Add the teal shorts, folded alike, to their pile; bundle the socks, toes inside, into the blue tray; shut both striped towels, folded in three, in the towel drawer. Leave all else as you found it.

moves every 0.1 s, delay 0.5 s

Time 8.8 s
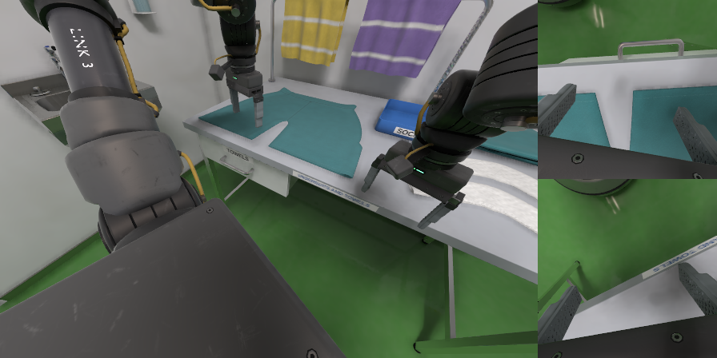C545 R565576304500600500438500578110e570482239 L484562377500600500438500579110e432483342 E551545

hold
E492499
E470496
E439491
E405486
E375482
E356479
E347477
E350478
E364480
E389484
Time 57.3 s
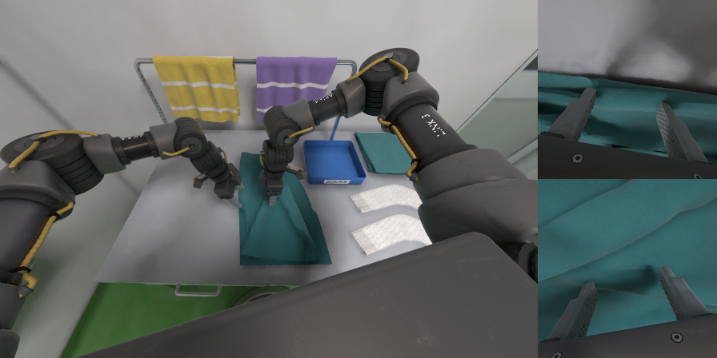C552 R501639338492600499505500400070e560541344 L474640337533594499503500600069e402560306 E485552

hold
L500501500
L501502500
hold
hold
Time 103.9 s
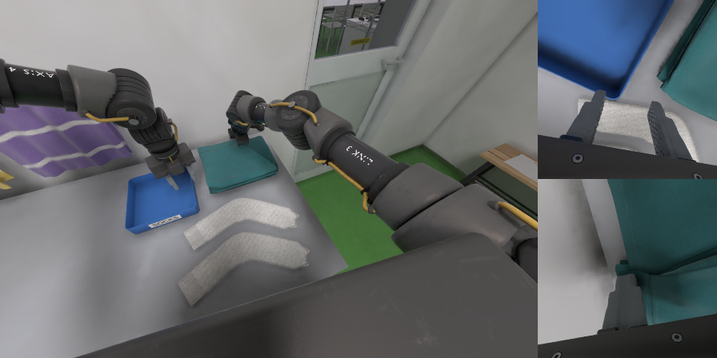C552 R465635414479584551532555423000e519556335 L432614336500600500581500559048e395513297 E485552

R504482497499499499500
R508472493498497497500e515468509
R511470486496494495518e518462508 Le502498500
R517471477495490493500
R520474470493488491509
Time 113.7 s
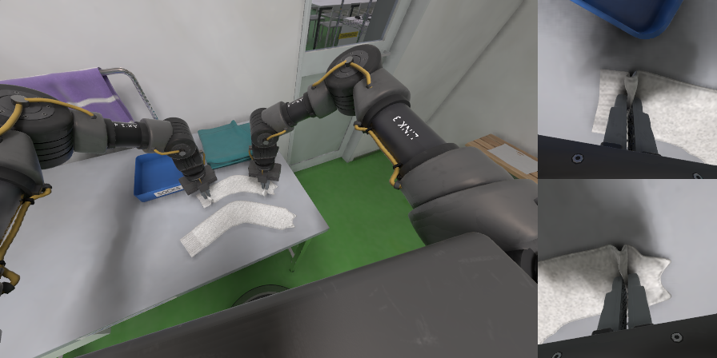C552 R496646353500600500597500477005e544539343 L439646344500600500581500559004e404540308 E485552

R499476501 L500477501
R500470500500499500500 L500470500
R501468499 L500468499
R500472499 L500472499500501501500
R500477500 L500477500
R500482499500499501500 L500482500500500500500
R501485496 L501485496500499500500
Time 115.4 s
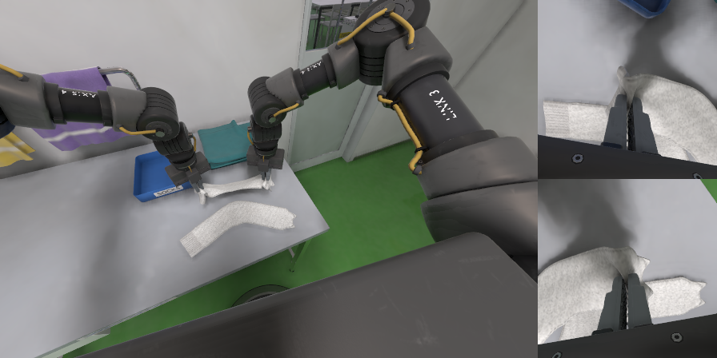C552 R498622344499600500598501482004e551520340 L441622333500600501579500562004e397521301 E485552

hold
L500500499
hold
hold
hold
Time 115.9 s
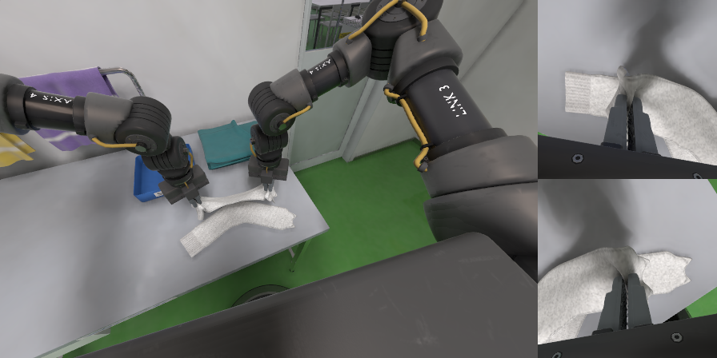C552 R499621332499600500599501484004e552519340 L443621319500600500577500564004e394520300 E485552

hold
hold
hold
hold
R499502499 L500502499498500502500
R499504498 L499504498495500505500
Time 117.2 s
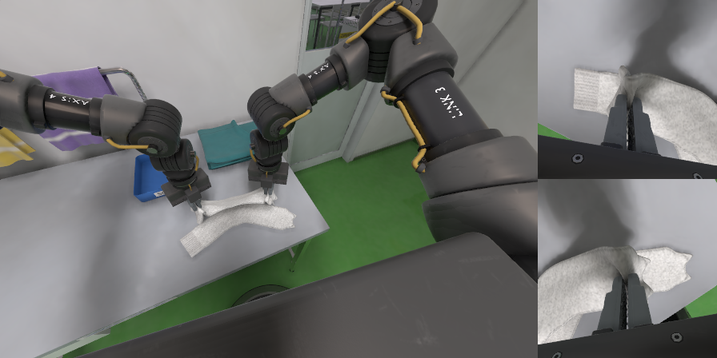C552 R499623331499600500599501485004e551520340 L443623318492599493576511564004e399521302 E485552

R501512490 L501512490495500506500e520509506
R502513489 L502513489496500505500
R501513489 L502514489496500504500
R502514491 L503515490498500502500
R503515492e495509501 L503515493500500499500
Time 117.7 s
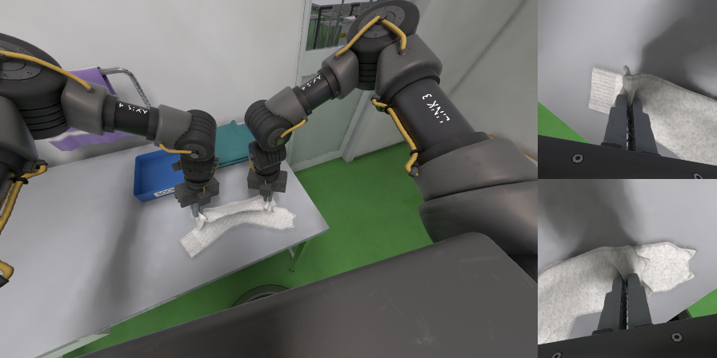C552 R499628327500600500599500484004e548525341 L442628314472593476571537560004e418526309 E485552

R504515494 L504515494502500497500
R504513495 L503513495504500496500
R503511496 L503511496507500493500
R503509498 L502509497510500489500
R502508498 L502508498511500487500
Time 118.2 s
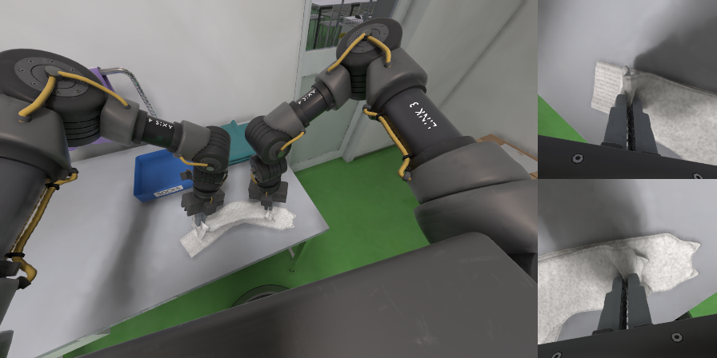C552 R500635322500600500599500484004e545530342 L443635309468590472569543558004e423532311 E485552

R501508498 L502507498511500487500
R501507498 L502507499511500487500
R501506499 L501506499511500487500
R501505500 L500505499509500490500
R500504500 L500503499506500493500
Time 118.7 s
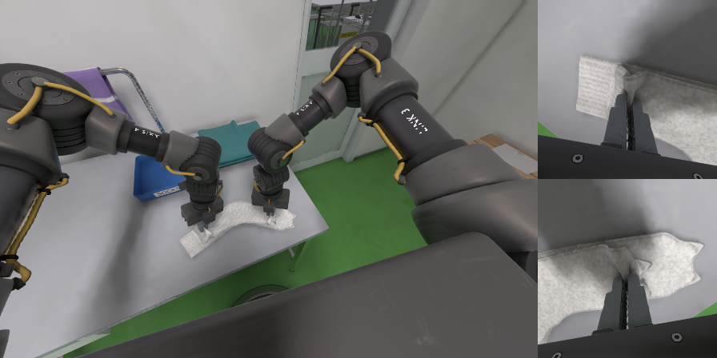C552 R501640321500600500599500484004e545534342 L444640307478596482573528562004e416535310 E485552

L500502500503500496500
hold
hold
hold
R500502500 L500502500501500500500
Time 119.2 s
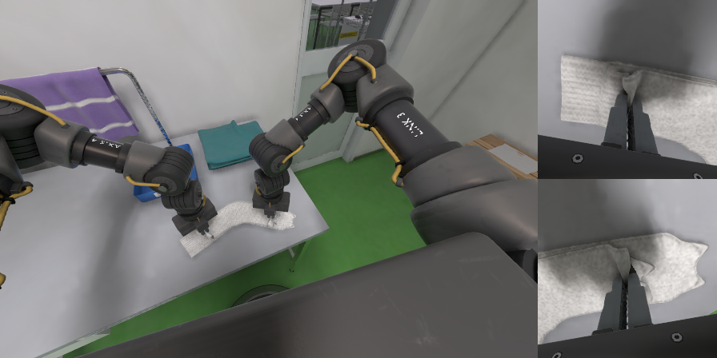C552 R502644320500600500599500484004e545537343 L445643307497600498576503564004e399537305 E485552

R500503500 L500504500
R500503500
R500501500500499501500
hold
hold
hold
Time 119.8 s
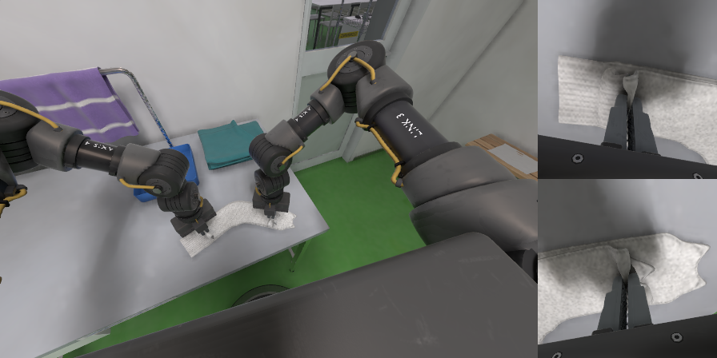C552 R501644320500600500599500484004e545537343 L445644307500600500576500564004e396539304 E485552

hold
R503501499500500500510 L498501499500500500510
R505501499500500500518 L496501497500500500518
R506501499 L495501496
R505500499500500500515 L496500496500500500524
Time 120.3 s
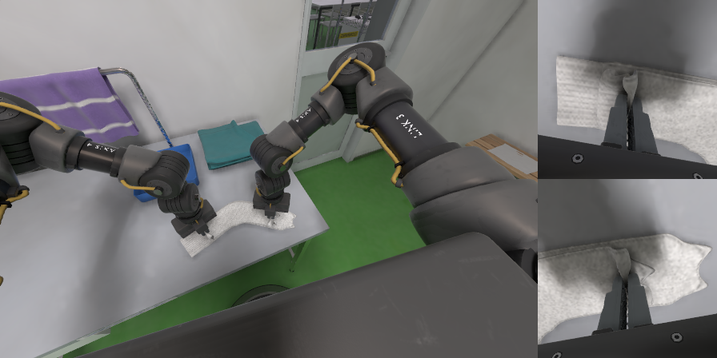C552 R501645320499600500599501485004e545538343 L445645307500600500577500564004e396539304 E485552

R505500499 L496500497
R505500500500500500508 L496500497500500500508
R506500500 L496500496
R505500499500500500508 L496500496500500500508
R505500499 L496500497
R505500499500500499508 L496500497500500500508e499496499
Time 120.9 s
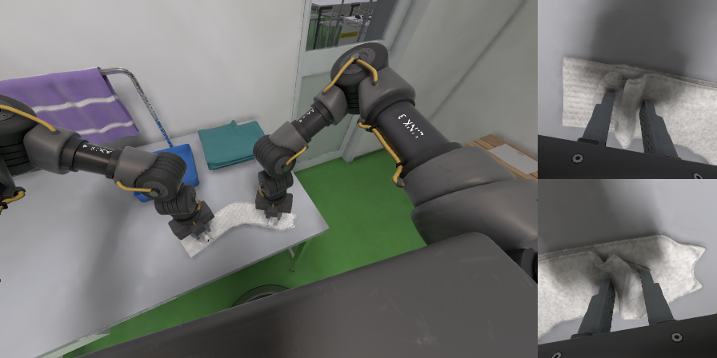C552 R504645320499600500599501485030e547538343 L443645306500600500577500564030e394539304 E485552

R506500499 L496500497e499496499
R505500499500500500508 L497500496500500500508e499498499
R505500499 L496500496e497501498
R504500500 L496500497
R503500500
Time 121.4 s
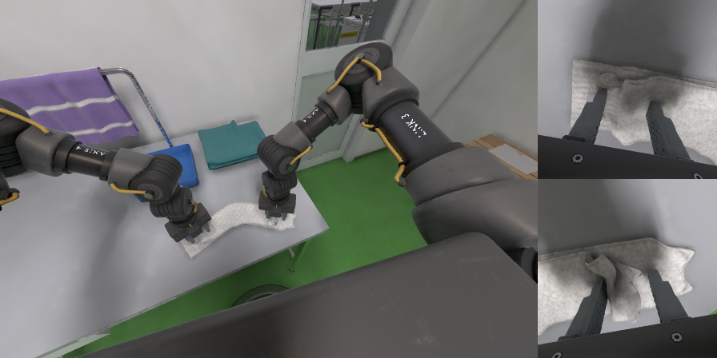C552 R506645319499600500599501485053e549538343 L441645304500600500577500564052e392539303 E485552

L499500499
hold
hold
hold
hold
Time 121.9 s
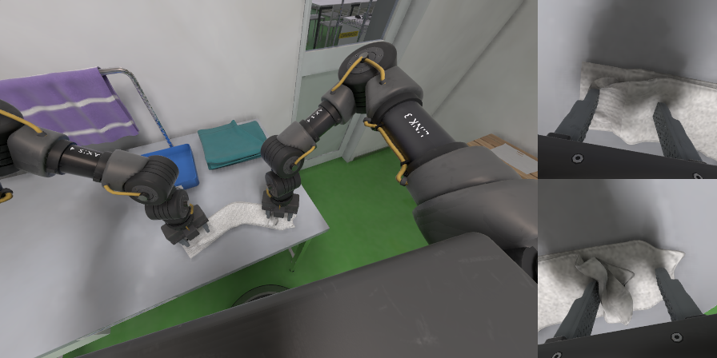C552 R508645319499600500599500485062e551538343 L439645302500600500576500564061e391538302 E485552

L500501500
L500502500
hold
L500502500
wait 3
R505500500500501499500
R510499499
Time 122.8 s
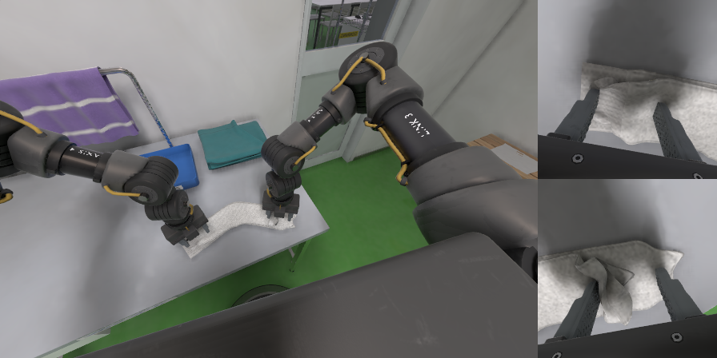C552 R508645319499600500599500485062e551538344 L439645302500600500576500564061e391539302 E485552

R514499499
R514500499
R514500499
R514500499
R513500499
R514500499
R514501499e517507501
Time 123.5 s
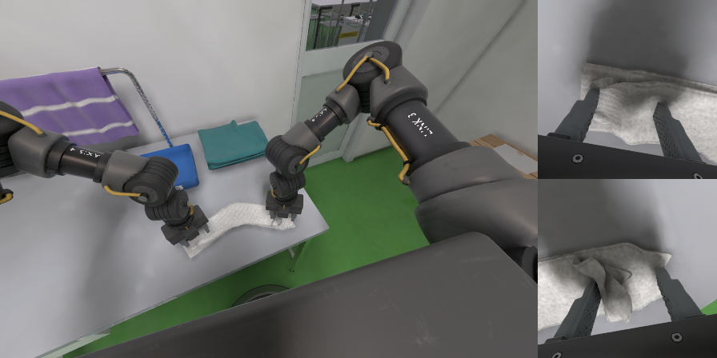C552 R512644319500600500599500484062e553538344 L440645302500600500577499564061e391539302 E485552

R514501500e519508501
R514501499e515507500
R513501499
R509501499
hold
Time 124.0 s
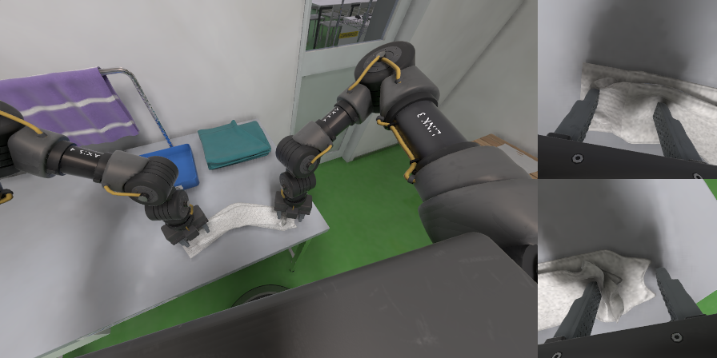C552 R519644318500600500599500484063e560538344 L440645302500600501577499564061e391539302 E485552

hold
hold
R500500500
R500495500
R499489500
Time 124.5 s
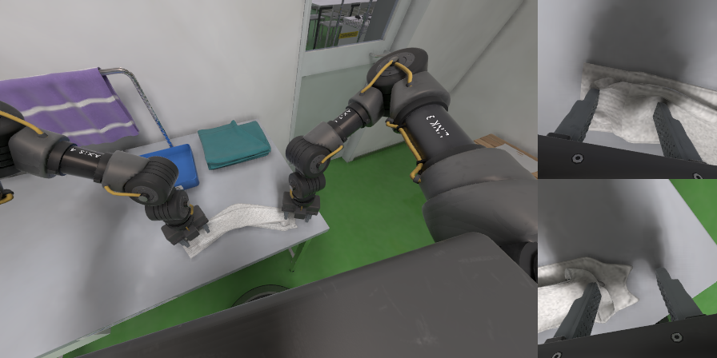C552 R524645318500600500599500484063e567540344 L440645302500600501577499564062e390539302 E485552

R497483500
R495480501
R491481500
R487483500
R481486500
R478488501
R478492500
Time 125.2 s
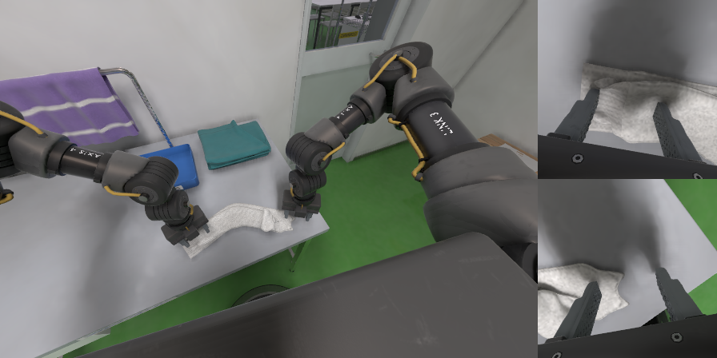C552 R524641318500600500599500484062e567537344 L439645302500600500577499564061e390539302 E485552

R483495500
R490498500
hold
hold
hold
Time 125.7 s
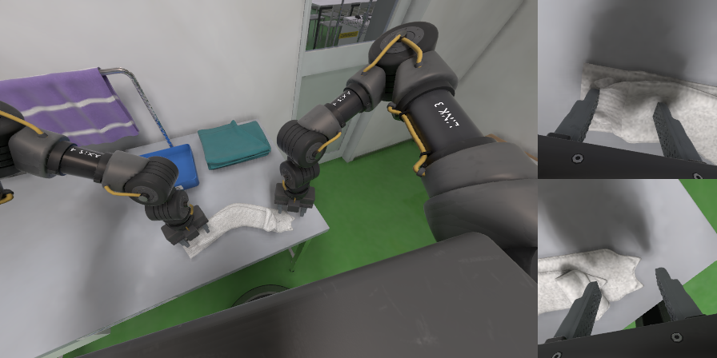C552 R516633318500600500599500484062e559530343 L440645302500600500576499564061e390539302 E485552

R501506496
R502512493
R502516490
R502516490
R502516490e492512501
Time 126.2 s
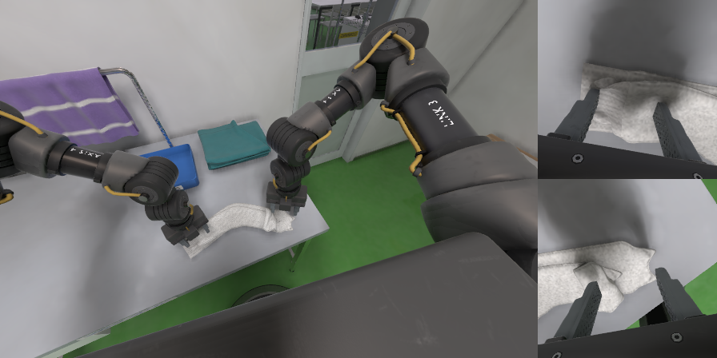C552 R512632318500600500599500484062e557529343 L439645302500600500576499564061e390539302 E485552

R502515490
R501509494
hold
hold
R500500500
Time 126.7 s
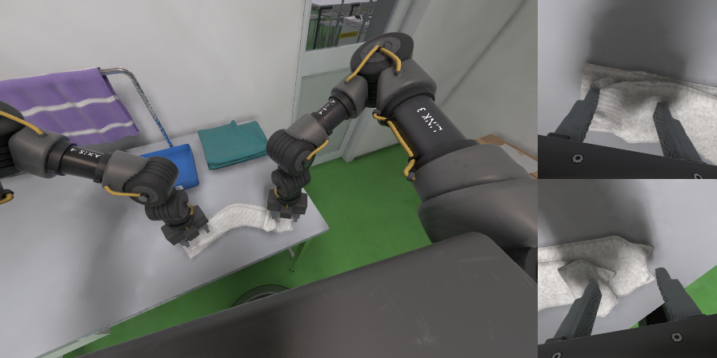C552 R513638314500600500599500484062e555534343 L440645302500600500576499564061e390539302 E485552

hold
R500502500
R500503500
R500504500
R500504500
R500504500
R500504500
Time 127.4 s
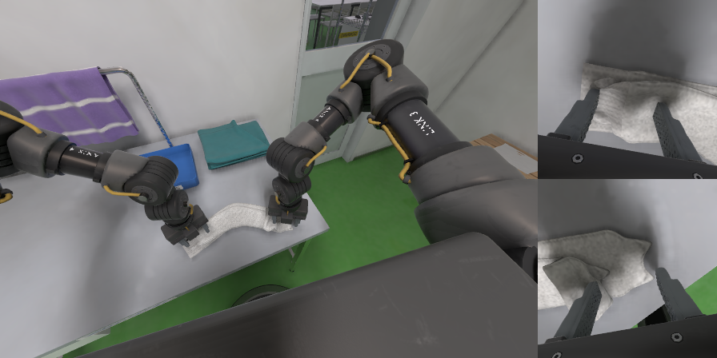C552 R513641312500600500599500484062e553537344 L440645302500600500576499564061e390539302 E485552

R500504500
R500504500
R499503500
R499503500
R500504500
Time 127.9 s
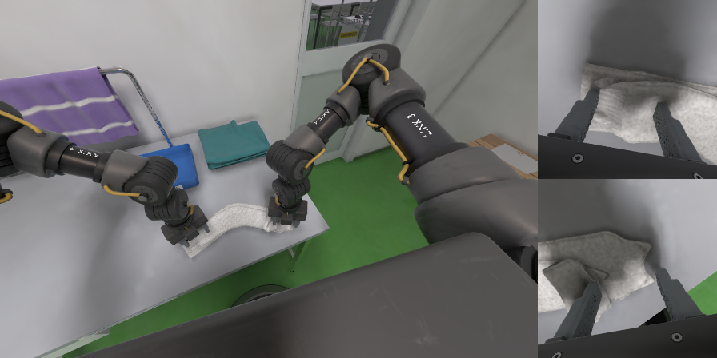C552 R513642312500600500599500484062e553539344 L440645302500600500576499564061e390539302 E485552

R500504500
hold
R500500500
hold
hold
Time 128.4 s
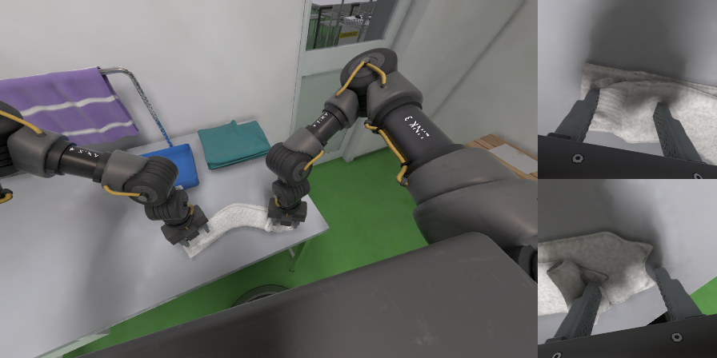C552 R513644312500600500599500484062e552541344 L440645302500600500576499564061e390539302 E485552

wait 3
R505500501
R509500502
R512500502
R512501502
R513501502501499500500
R513501502
R513500502500500500500
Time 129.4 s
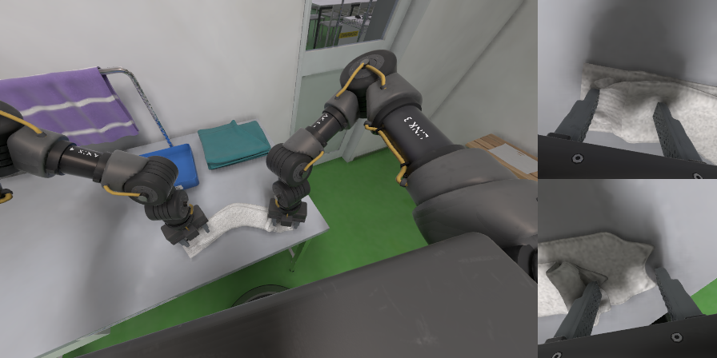C552 R514645312500600500599500484062e555541344 L440645302500600501576499564061e391539302 E485552

R512500502
R512501502
R512501502
R512501502
R511500502
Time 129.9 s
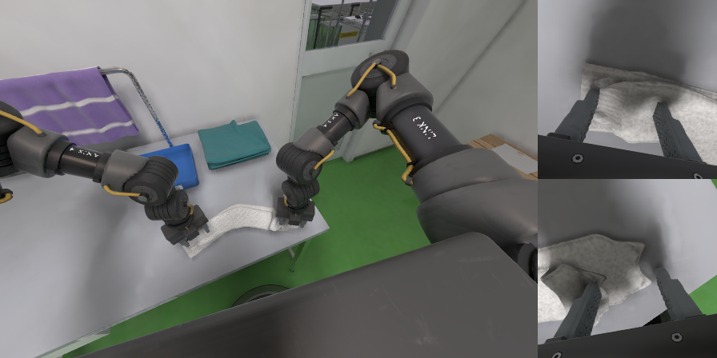C552 R520645313500600501599500485062e560541344 L440645302500600500577499564061e391539302 E485552

R508500501
hold
hold
hold
hold
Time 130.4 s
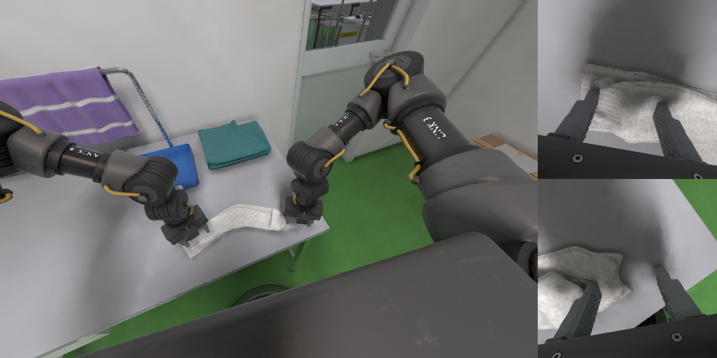C552 R526645314500600500599500484062e568542344 L440645302500600500577499564061e390539302 E485552

R500495500 L500497500
R500489501500500500503 L500491500
R499482501 L500485500
R499480500500500500505 L500481499499501500497
R499483499 L500481499
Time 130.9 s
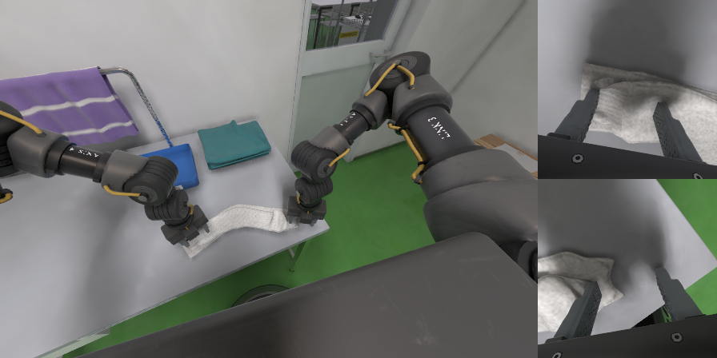C552 R528645314500600500599500484062e569542344 L440645302500600500577499564061e390539302 E485552

R500488499500500500507e498486498 L499484499500500501495
R498493500 L497487498500500501500
R495495501 L496488496
R491496501 L493488493
R489496501499500499504 L491489491500500499492
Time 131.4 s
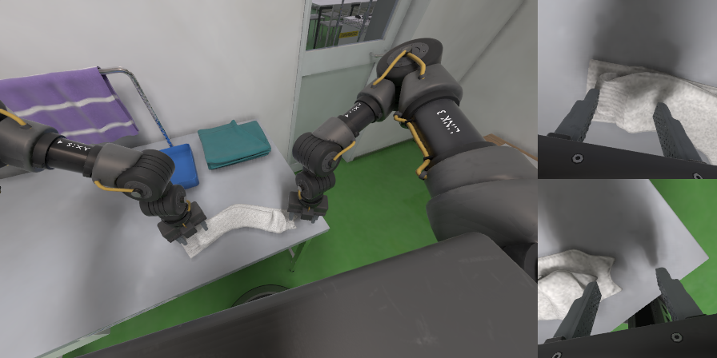C552 R527638314500600500599500485067e570536343 L440639302500600500577500564061e390534301 E485552

R486497501 L488490489
R483497502500500500503 L486491487500500500497
R481498502 L484492485
R480498502 L482493483500500500496
R478499502 L480495481e480494483
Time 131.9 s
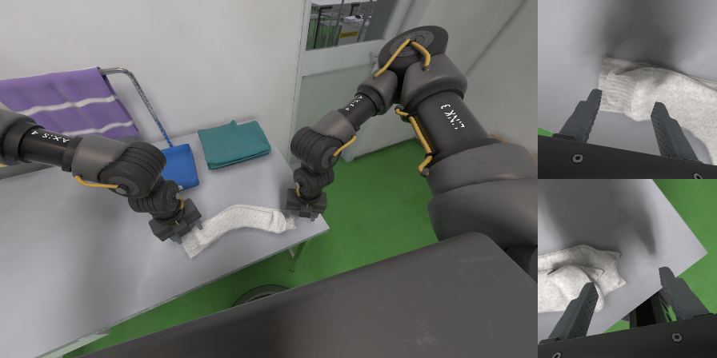C552 R525635314500600500599500485074e568532343 L437633300499600500577501564050e388529299 E485552

R476499502500500500503 L479496481
R479499502 L483498483
R485500502 L488499488
R493500501 L494500493
R498500501
